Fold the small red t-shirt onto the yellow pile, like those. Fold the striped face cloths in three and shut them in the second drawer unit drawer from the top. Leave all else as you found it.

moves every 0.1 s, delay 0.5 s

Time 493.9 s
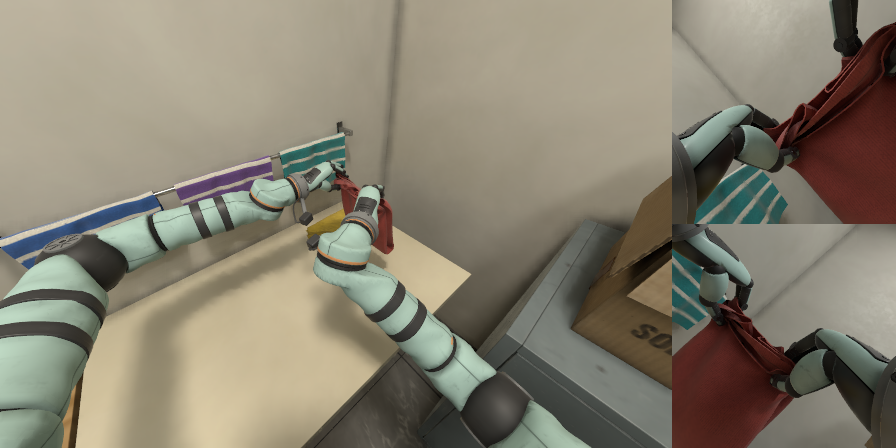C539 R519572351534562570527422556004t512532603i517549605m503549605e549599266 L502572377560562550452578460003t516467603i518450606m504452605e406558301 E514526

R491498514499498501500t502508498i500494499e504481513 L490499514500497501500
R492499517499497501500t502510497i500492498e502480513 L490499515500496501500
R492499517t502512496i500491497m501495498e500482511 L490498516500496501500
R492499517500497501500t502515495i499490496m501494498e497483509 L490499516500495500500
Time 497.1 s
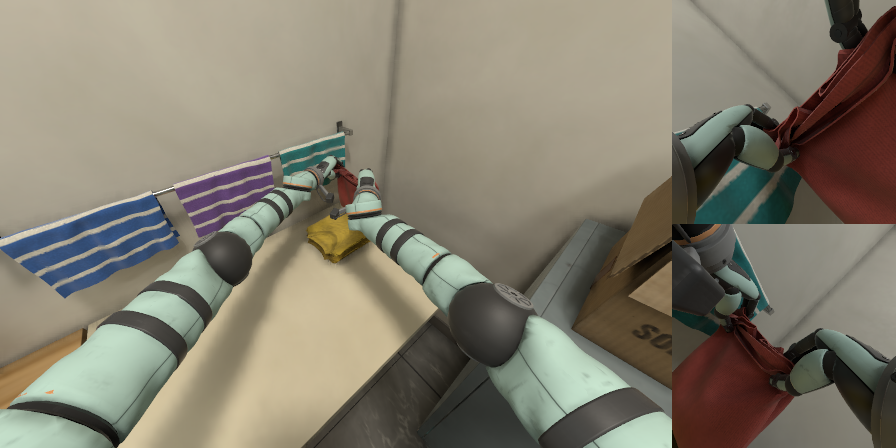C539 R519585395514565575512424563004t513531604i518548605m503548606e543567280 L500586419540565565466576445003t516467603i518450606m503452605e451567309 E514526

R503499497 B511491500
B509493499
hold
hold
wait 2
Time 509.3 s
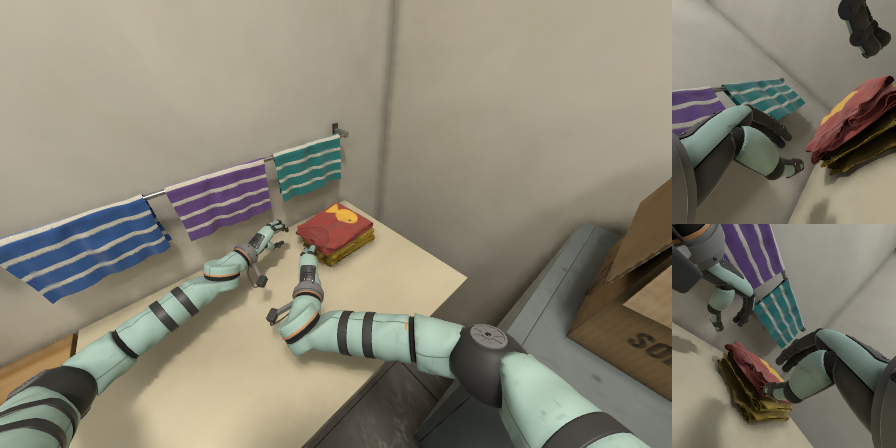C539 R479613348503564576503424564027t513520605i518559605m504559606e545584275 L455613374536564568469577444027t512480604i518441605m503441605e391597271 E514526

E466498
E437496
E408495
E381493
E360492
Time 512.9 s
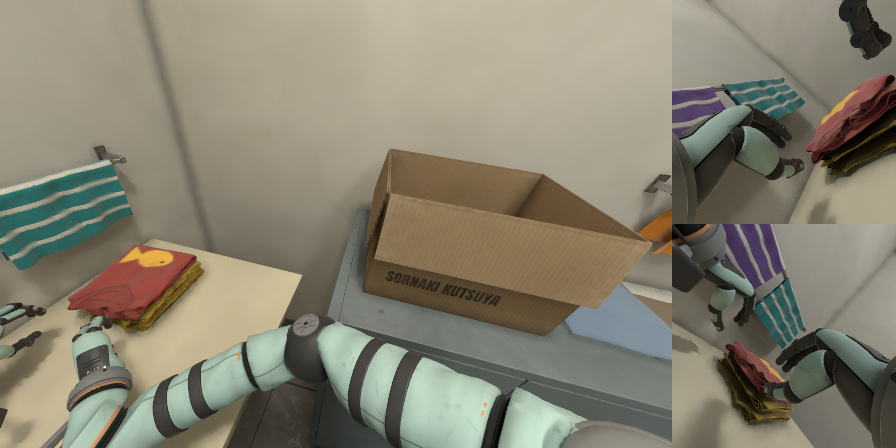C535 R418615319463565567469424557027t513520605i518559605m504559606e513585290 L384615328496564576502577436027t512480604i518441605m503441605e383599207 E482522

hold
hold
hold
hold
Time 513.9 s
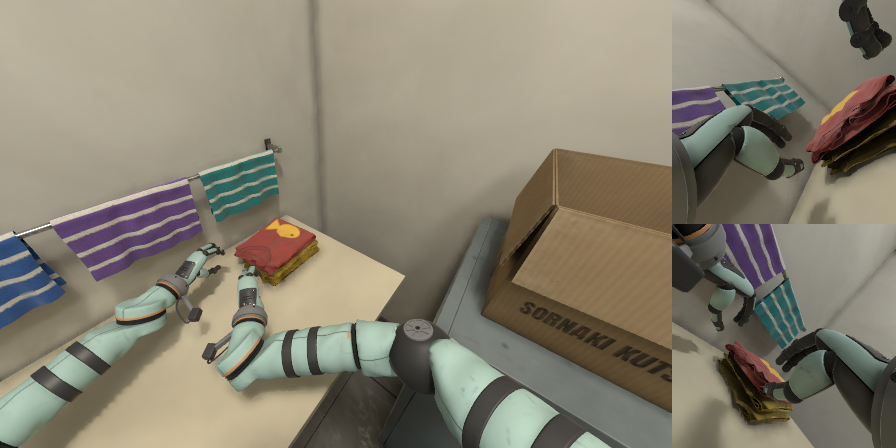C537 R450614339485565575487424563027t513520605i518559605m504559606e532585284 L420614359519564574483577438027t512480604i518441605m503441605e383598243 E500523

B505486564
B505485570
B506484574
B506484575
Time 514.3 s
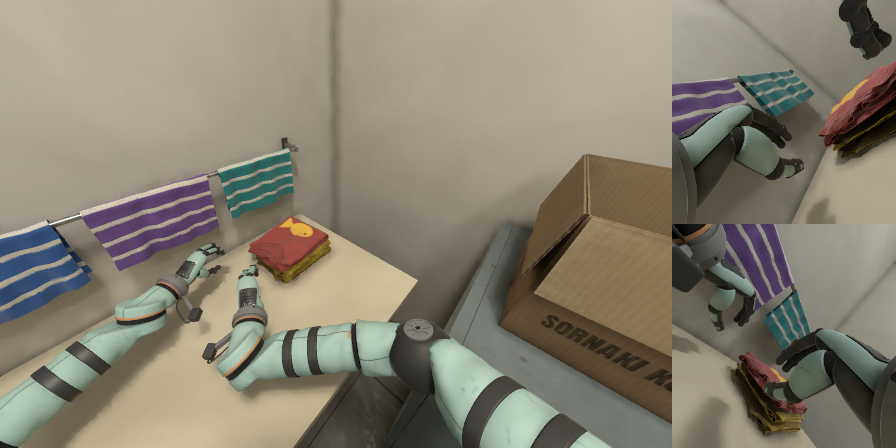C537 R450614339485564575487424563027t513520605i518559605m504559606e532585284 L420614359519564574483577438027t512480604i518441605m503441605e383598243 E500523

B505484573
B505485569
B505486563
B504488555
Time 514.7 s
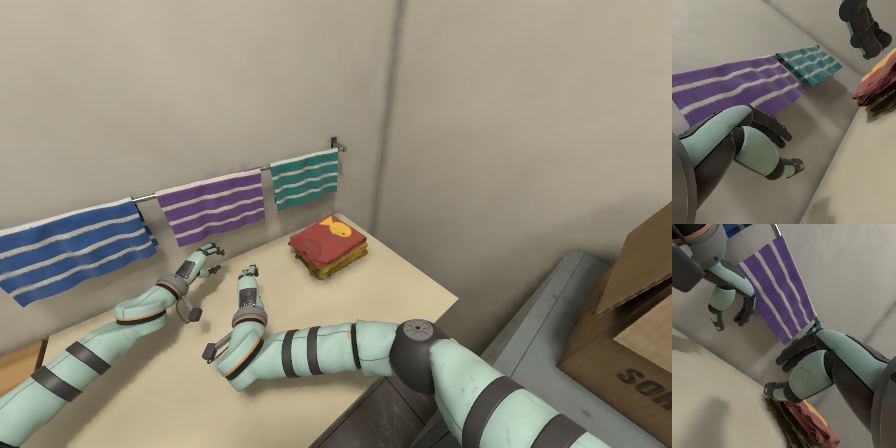C537 R450614339485564575487424563027t513520605i518559605m504559606e532585284 L420614359519564574483577438027t512480604i518441605m503441605e383598243 E500523

B503490546
B503493534
B502496521
B500498509
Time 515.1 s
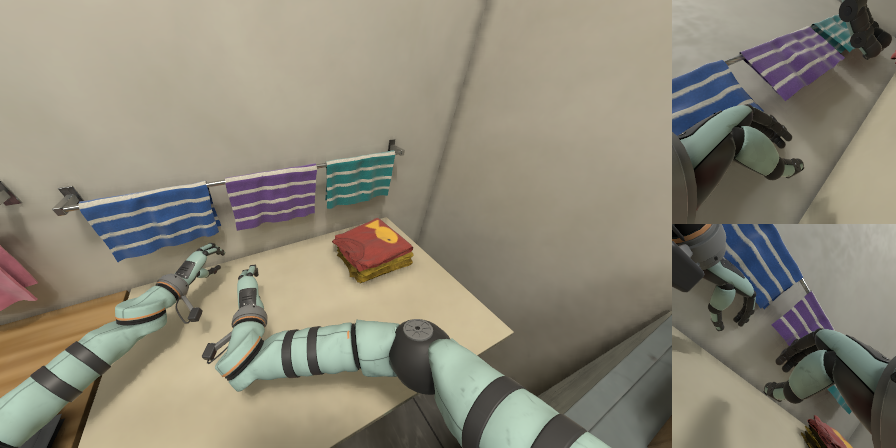C537 R450614339485564575487424563027t513520605i518559605m504559606e532585284 L420614359519564574483577438027t512480604i518441605m503441605e383598243 E500523

hold
hold
hold
hold
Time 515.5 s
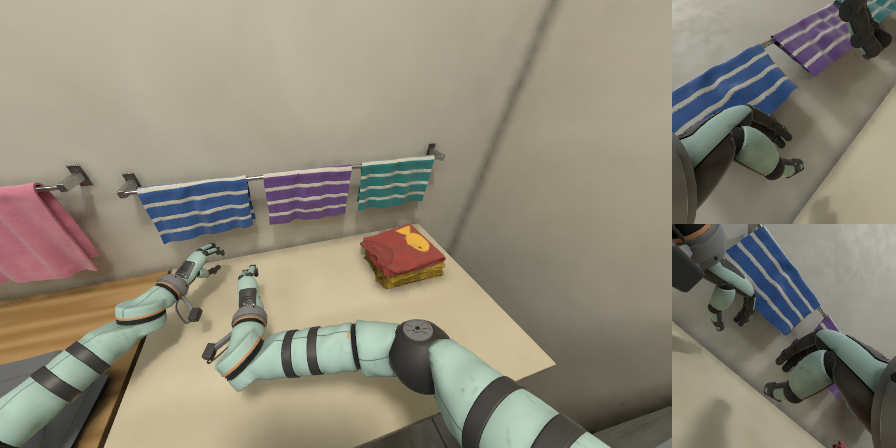C537 R450614339485565575487424563027t513520605i518559605m504559606e532585284 L420614359519564574483577438027t512480604i518441605m503441605e383598243 E500523

R505496500501500497500t500498500i500502500m500502500 L503496497501500503500t500503500i500498500m500497500
R509493501502499493500t500494500i500506500m500507500 L505494493502499507500t500506500i500494500m500493500
R513490502503499489500 L506492490502499512500
R516488503503499485500 L508491489503499515500
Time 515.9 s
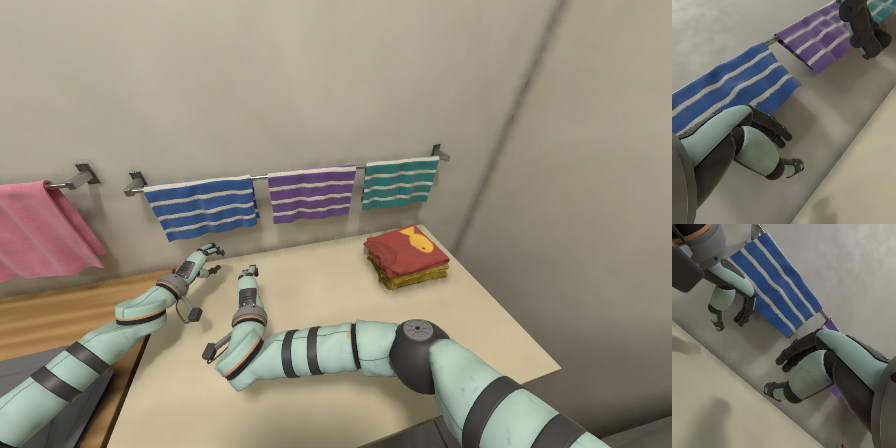C537 R450614339485564575487424563027t513520605i518559605m504559606e532585284 L420614359519564574483577438027t512480604i518441605m503441605e383598243 E500523

R517488504503499484500 L509490489504499516500
R517488504504499484500e511484510 L509491489504499516500
R517489504504499484500e511483509 L509491489503499516500
R517489504503499485500e511484508 L509491490503499516500
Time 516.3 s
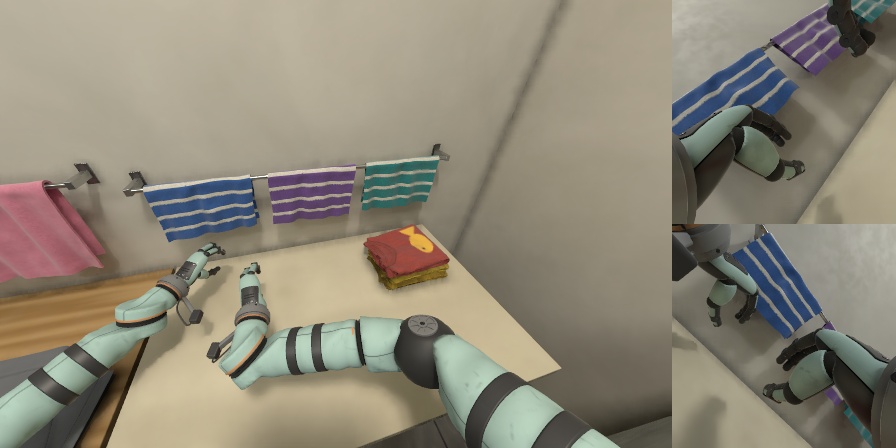C537 R453612340491564577479424561036t513515605i518564605m504564606e535583286 L422613356512564576476576439036t512485604i518436605m503436605e382596242 E500523

R517489504503499485500e510485507 L508491491503499516500
R517490504504499484500e510485507 L508493492503499516500
R517490504504499484500e509485506 L509493493503499515500
R517492504503499484500e509485505 L509493494504499515500
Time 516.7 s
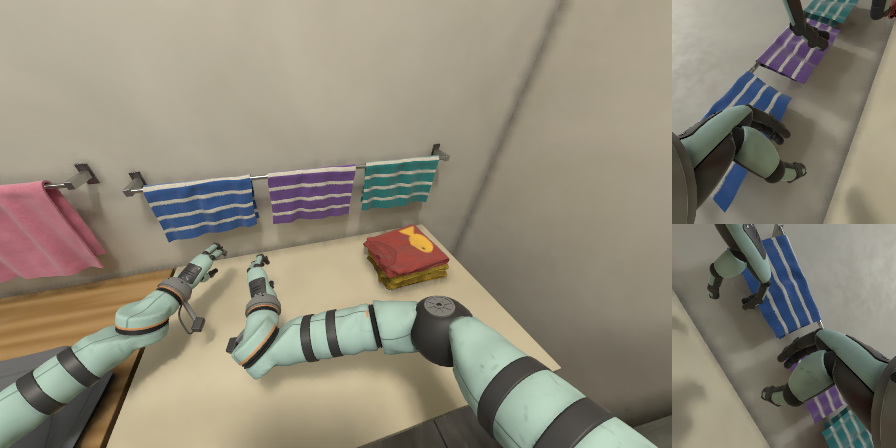C537 R461608342505560580459428556039t513514605i518565605m504565606e541577290 L425609352495561579459571443039t512486604i518435605m503434605e379592241 E500523

R517492504503499484500e508484505 L508493496504499516500
R516492503504499485500e507485504 L508493497503499516500
R516492504504500485500e506485503 L508494497502499516500
R516493505504500484500 L507494497502499516500
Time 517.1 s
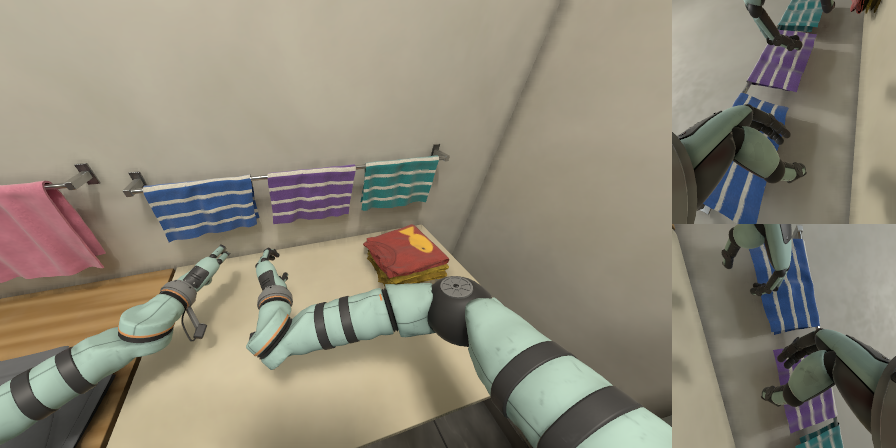C537 R469604344517553583442437552039t513514605i518565605m504565606e546570293 L427606349479553582444562445039t512486604i518435605m503434605e377588243 E500523

R516493506504499484500 L507494497502499516500
R516492507503499484500 L508493498501499516500
R516493508503499484500 L508494499501499516500
R515494508504499485500e503484501 L508494499502499516500e504496513
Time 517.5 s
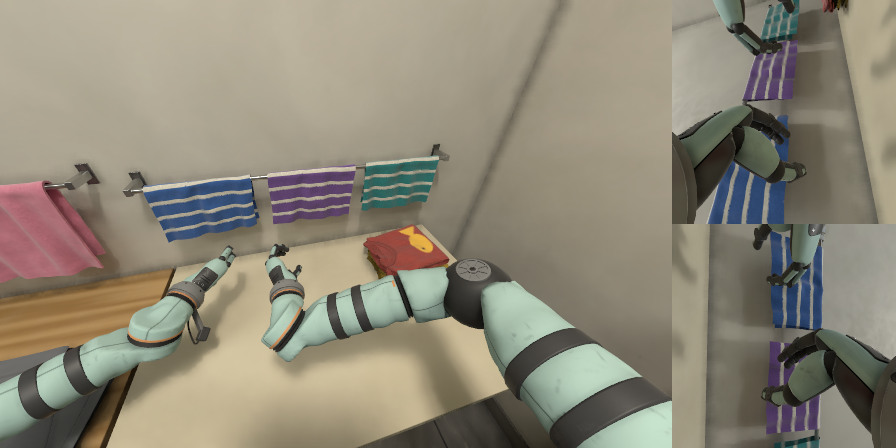C537 R476601347527543586428450548039t513514605i518565605m504565606e550563295 L430604348466542584431549447039t512486604i518435605m503434605e377586246 E500523

R515494508504499485500e502484501 L508495499502499516500e505497513
R515494508504500485500e502485500 L508495499502498516500e506499512
R514495509504500485500 L509495499502498516500
R514496509504499484500 L509496500502499516500
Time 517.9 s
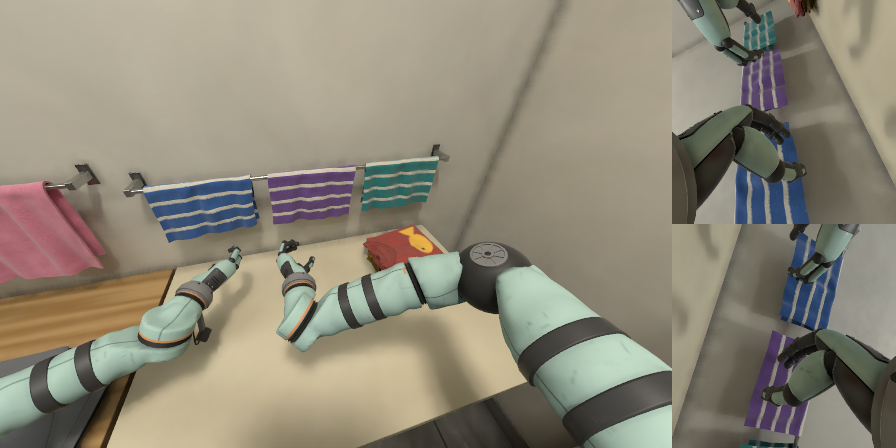C537 R483598350535530589416467544039t513514605i518565605m504565606e553557296 L433602347456530584421532447039t512486604i518435605m503434605e378584250 E500523

R513497508504499484500 L509498500502499516500
R512498508503499485500 L508498501502499516500
R512499508504499484500 L509498502501499516500
R512500507504499484500e495492499 L510499502500499516500
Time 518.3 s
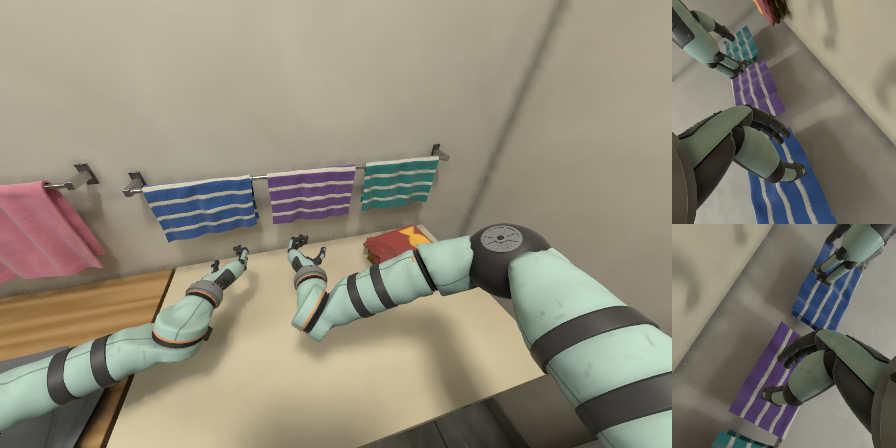C537 R489596355539515591410485541039t513514605i518565605m504565606e554550296 L436600347448515584417513446039t512486604i518435605m503434605e380583255 E500523

R512500507504500485500e494492499 L511499502500498516500
R511500508504500485500 L511498503500498516500
R511501508504499485500 L511499504500499516500
R511501508504499485500 L511499505501499516500
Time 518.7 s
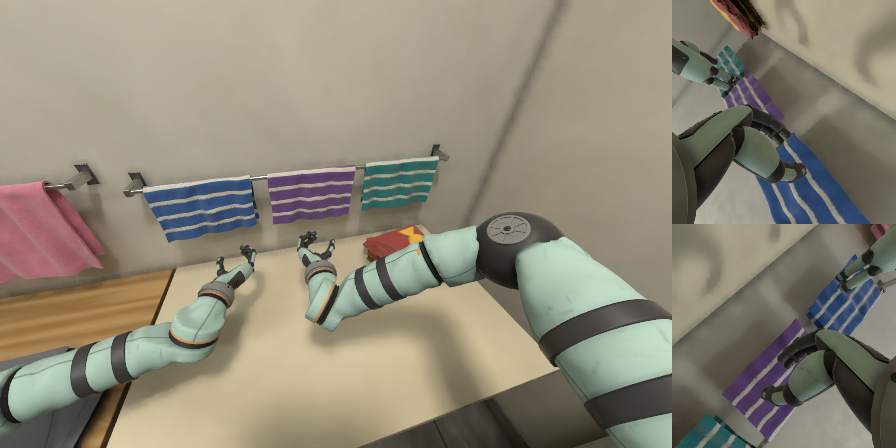C537 R494595359539500592408506539039t513514605i518565605m504565606e555546296 L439599348445500583417494445039t512486604i518435605m503434605e384584259 E500523

R511502507504500484500 L512499505501499516500e513499515
R510502507504500484500 L512499505500498516500
R509501508504499485500 L512499506500498516500
R509501508504499485500e502506501 L512499506500499516500
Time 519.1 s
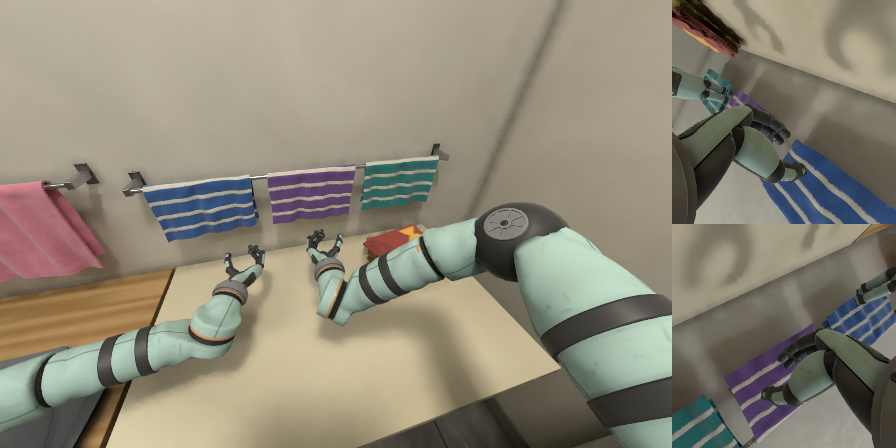C537 R499595363536485592411525539039t513514605i518565605m504565606e553543296 L443599350445486582422474443039t512486604i518435605m503434605e388584265 E500523

R509502508504499484500e506510502 L511499506500499516500
R508501508504499484500e505511502 L511499506500499516500
R507501508504499485500e504510501 L510498506500498516500
R507500508504499485500e503510501 L509499506499498516500
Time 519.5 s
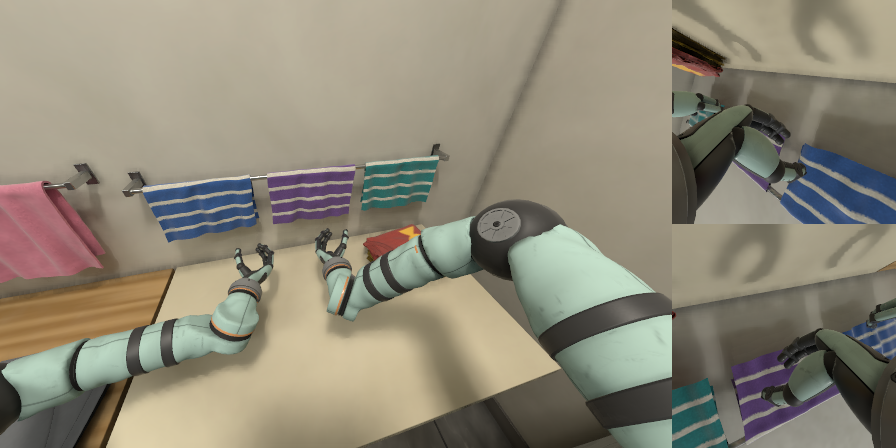C537 R503596367530471591419543540039t513514605i518565605m504565606e552542295 L448599353448471580432456441039t512486604i518435605m503434605e394585270 E500523

R506501508505500485500e503509500 L509499507499499516500
R506501508505499485500e502511501 L509499508499499516500
R505501509504499484500e503510501 L508499509498498516500
R505500509504499484500e502510501 L508498510498498516500
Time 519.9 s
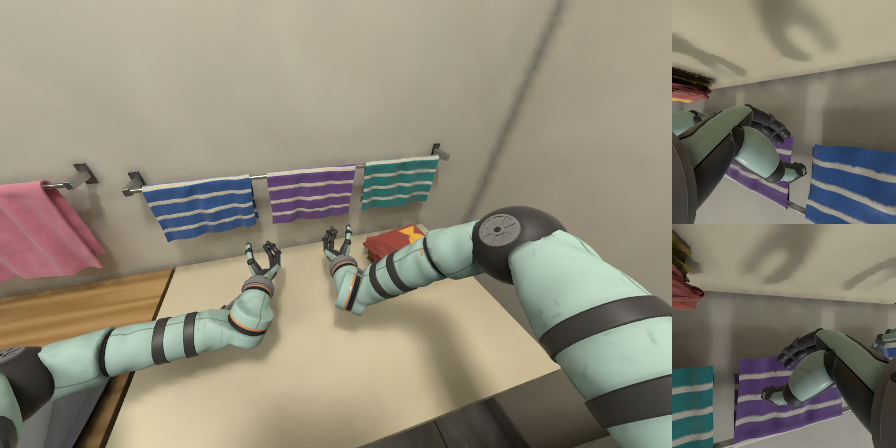C537 R505597371520459589431559542039t513514605i518565605m504565606e554545296 L453599356455459579447441439039t512486604i518435605m503434605e399584275 E500523

R505499508505499485500e502509500 L508498510499499516500
R505499509505500485500e501510500 L508498510499499516500
R504500509504500485500e500511500 L507498511498498516500
R503500509504499485500e500511500 L506498512498498516500
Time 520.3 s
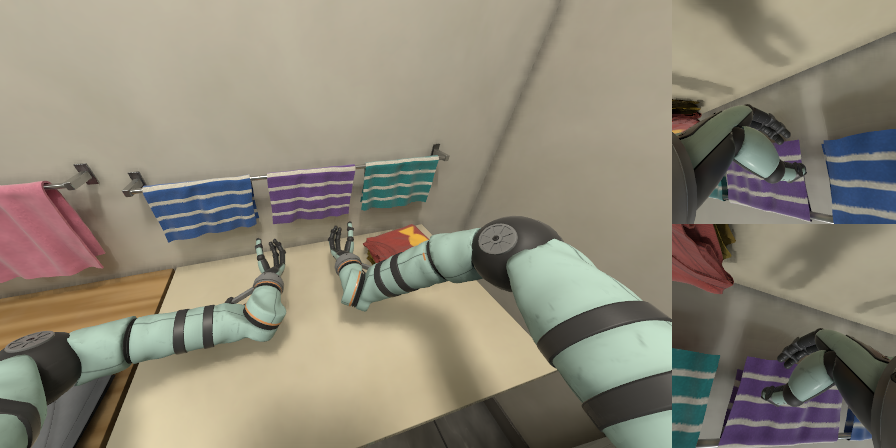C537 R507598375508450586447571546039t513514605i518565605m504565606e556549296 L457599360465450579465429439039t512486604i518435605m503434605e404583280 E500523

R503499509505499484500e499511500 L506498512499499516500
R502499509505499485500e498511500 L506499512499499515500
R502499507503499488500e498509500 L505498510499499512500
R501499504502500491500e498507499 L503498506499499509500
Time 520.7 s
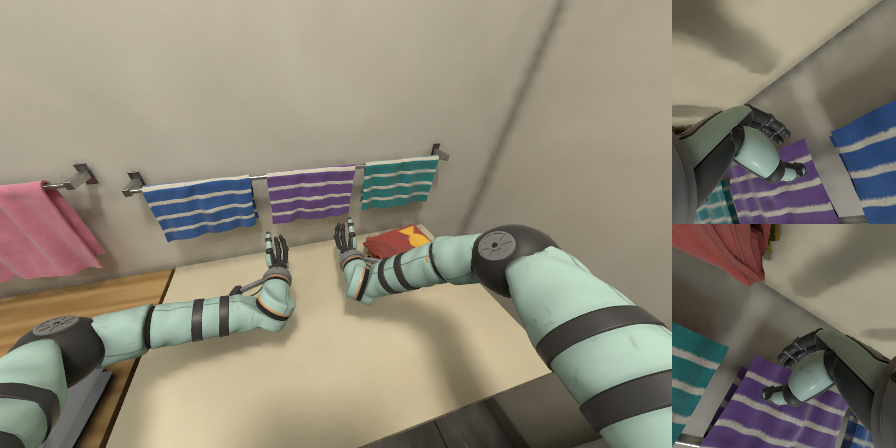C537 R509598379495444583464578551039t513514605i518565605m504565606e557552296 L460598365476444579485421440039t512486604i518435605m503434605e410580284 E500523

R501498501 L502498502
L501498499499500501500
L500498499
hold
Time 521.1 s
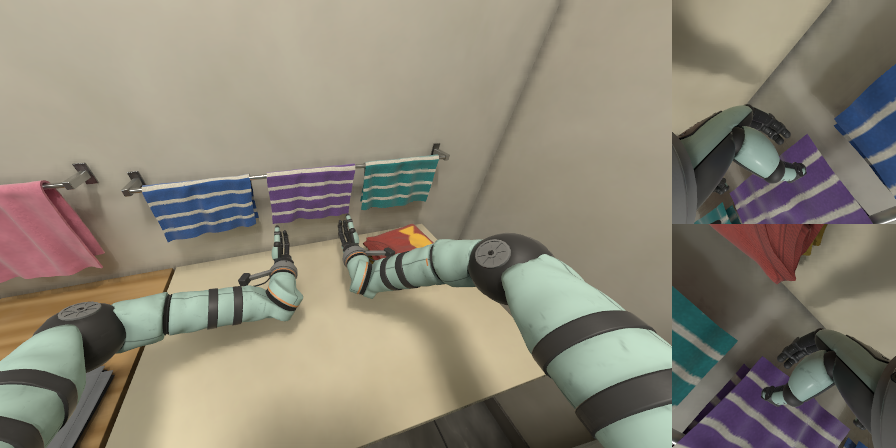C537 R509599383481441579481581555039t513514605i518565605m504565606e557555296 L463599370487441580504419441039t512486604i518435605m503434605e415578287 E500523

hold
hold
R500498498 L500499498
L499499498
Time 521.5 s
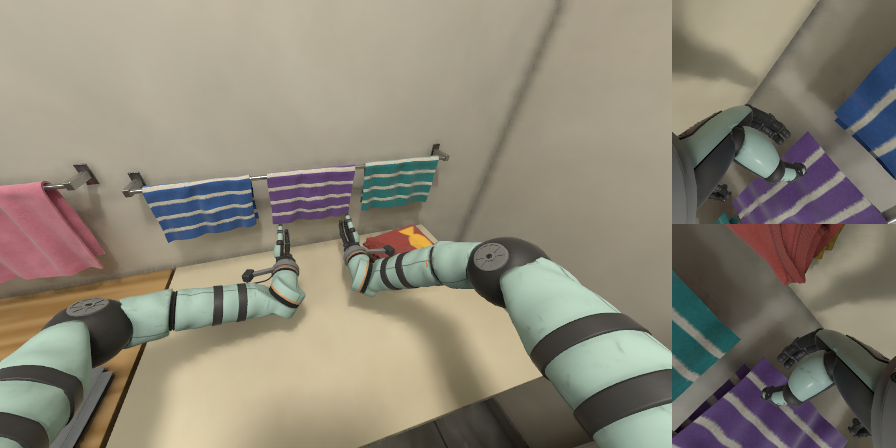C537 R509599384479441578484581556039t513514605i518565605m504565606e557556296 L464599372489441580508419442039t512486604i518435605m503434605e416577288 E500523

hold
R500498499
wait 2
R500499500 L500498501
R499499502 L499498503
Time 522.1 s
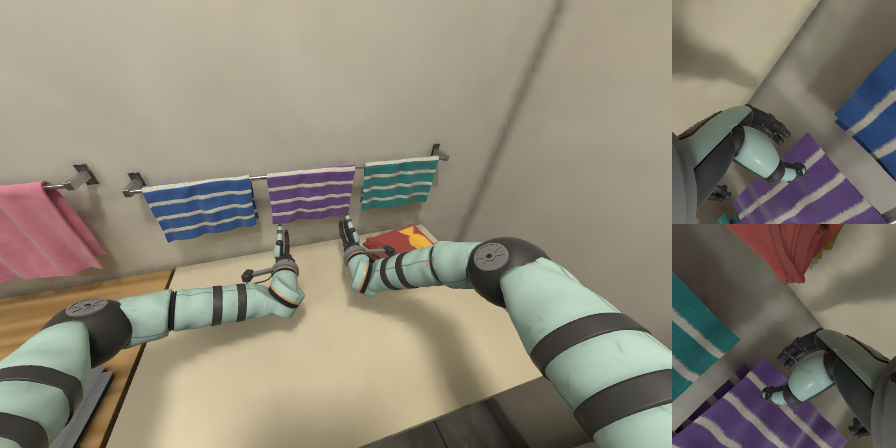C537 R509599384479441578484581556039t513514605i518565605m504565606e557556296 L463599371489441580508419442039t512486604i518435605m503434605e415578288 E500523

R498499505 L499498506
R498498507 L498498508
R498499507e496513499 L498498508
R498499507e497514499 L497498508
R499499507501499500500 L498498508
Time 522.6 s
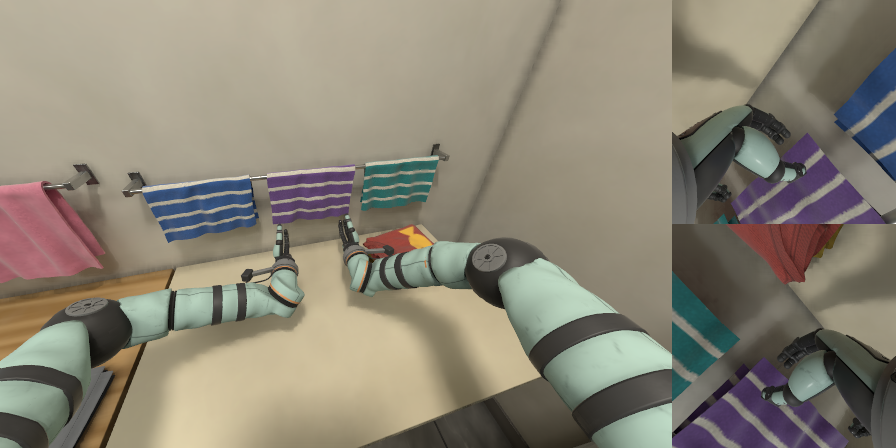C537 R508599385479441578484581556039t513514605i518565605m504565606e556557296 L463599372489441580508419442039t512486604i518435605m503434605e416577288 E500523

R498498507 L498497508
R498496505500500499500 L499495506
R499494503 L499494504
R500491501 L499491502
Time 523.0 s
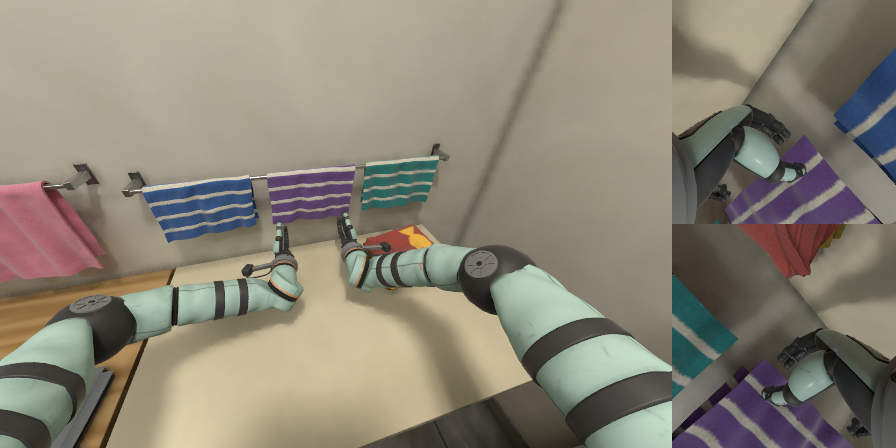C537 R507599389479441578484581556039t513514605i518565605m504565606e555560296 L462599376489441580508419442039t512486604i518435605m503434605e417576289 E500523

R501489499 L500489500501500501500
R501488498 L501488499
R501488497 L501489497500500500500
R502491494 L501492494
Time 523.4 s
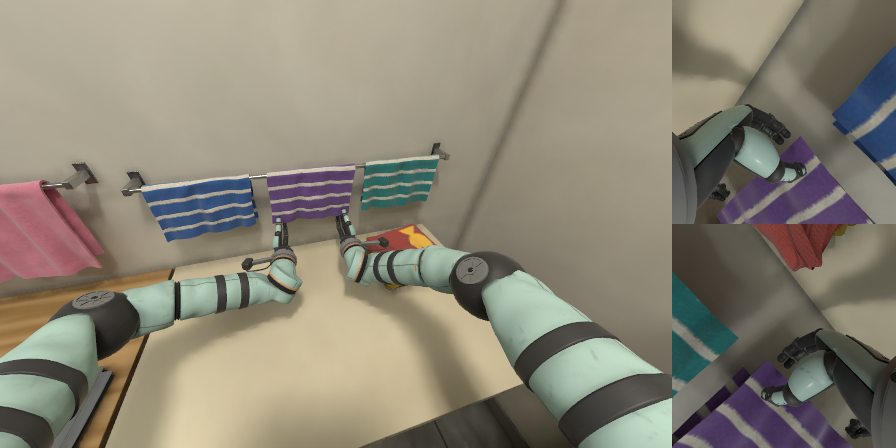C537 R506598392478441578485581557039t513514605i518565605m504565606e552562295 L461597380489441580507419442039t512486604i518435605m503434605e418575289 E500523

R503495491 L502494492
R503497491 L503497492
R502497493 L502498493
hold
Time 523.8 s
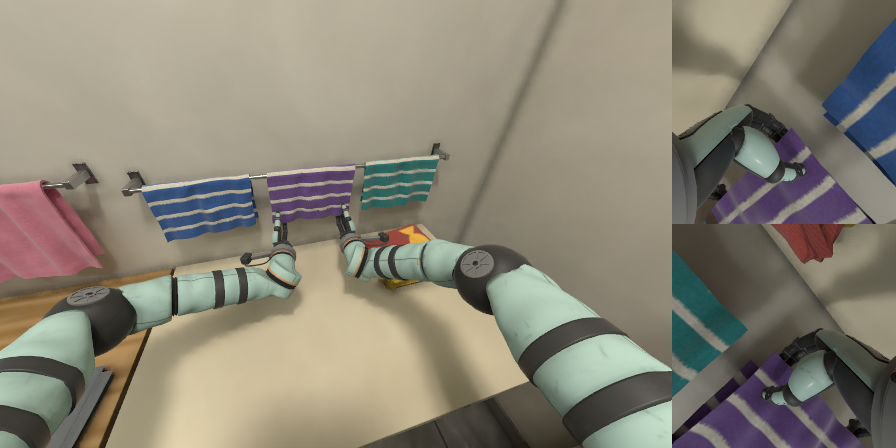C537 R507595392478441578485581557039t513514605i518565605m504565606e553559296 L461594380490441580508419441039t512486604i518435605m503434605e417574289 E500523

hold
hold
hold
hold
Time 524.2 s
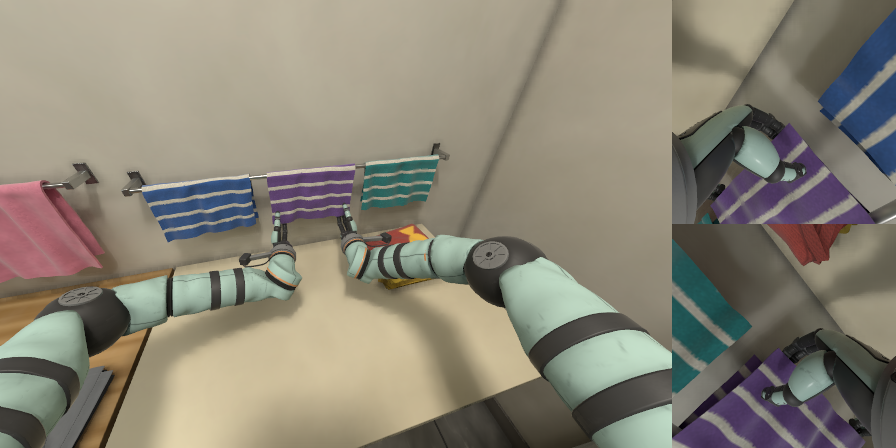C537 R507593389478441578485581557039t513514605i518565605m504565606e557556296 L462592377490441580508419442039t512486604i518435605m503434605e416573289 E500523

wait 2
Rt500506500i500496500m500495500 Lt500495500i500504500m500504500
Rt500507500i500495500m500494500 Lt500494500i500505500m500505500
Ri500495500m500494500 Lt500494500i500505500m500505500
Rt500505500i500494500m500494500 Lt500495500i500506500m500505500
Rt500505500i500494500m500494500 Lt500496500i500506500m500505500
Rt500505500i500494500m500494500 Lt500496500i500506500m500506500
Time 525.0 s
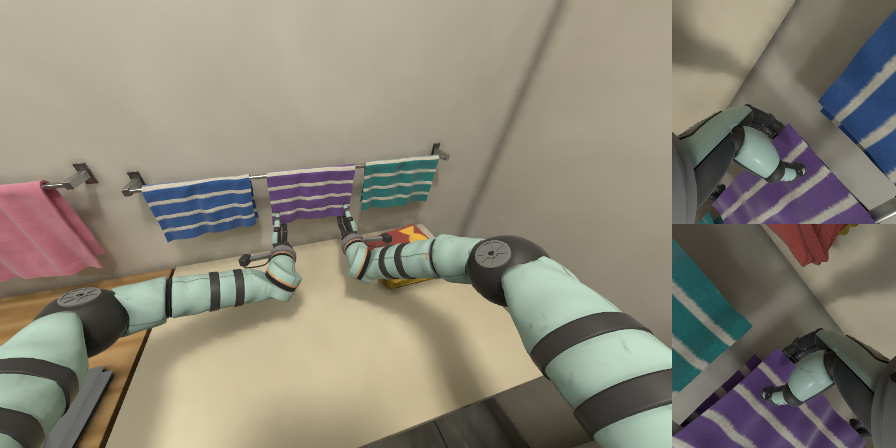C537 R507593389478441578485581557037t513515605i518564605m504564606e557556296 L462592377490441580508419442037t512485604i518436605m503435605e416573289 E500523

Rt500505500i500494500m500494500 Lt500496500i500506500m500506500
Rt500505500i500494500m500494500 Lt500496500i500506500m500506500
Rt500505500i500494500m500494500 Lt500496500i500506500m500506500
Rt500506500i500494500m500494500 Lt500495500i500506500m500506500
